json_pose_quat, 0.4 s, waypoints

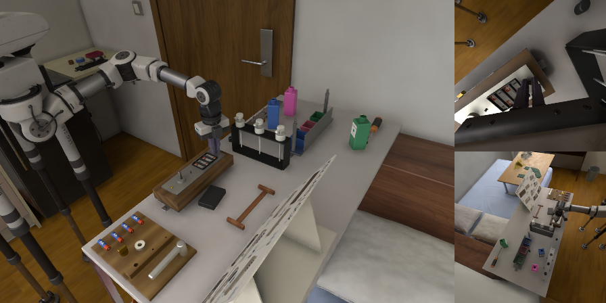R 739 253 62, 0 0 -100, 62 79 0, 8. Base. Camera 1139 -515 679, -34 73 -59, 93 37 -7
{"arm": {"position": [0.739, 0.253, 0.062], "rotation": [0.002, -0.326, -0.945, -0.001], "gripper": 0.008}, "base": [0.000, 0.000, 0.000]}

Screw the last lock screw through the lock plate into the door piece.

{"arm": {"position": [0.740, 0.252, 0.062], "rotation": [0.001, -0.675, -0.738, -0.002], "gripper": 0.000}}
